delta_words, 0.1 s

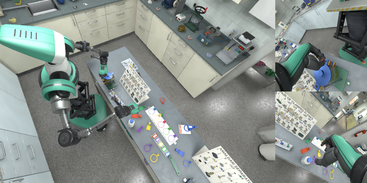R 46 893 300, 0 100 0, 80 0 60, 36, tips 15 12 124, 15 81 125, 7 44 74, -10 40 66, -22 39 59. L -232 1051 691, 0 100 1, 10 -1 100, 2, tips 15 -37 124, 24 -52 125, 6 -56 125, -10 -43 56, -22 -42 50. Base. Camera 1214, 9 88 46, 99 -10 0

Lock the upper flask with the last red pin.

R right 0 close 1t500499500i500500500m500500499r500500500l500500500 L left 1 up 1 tipaway 1 close 2t500486495i498505498m500510495r500501500l501501500 B500500500
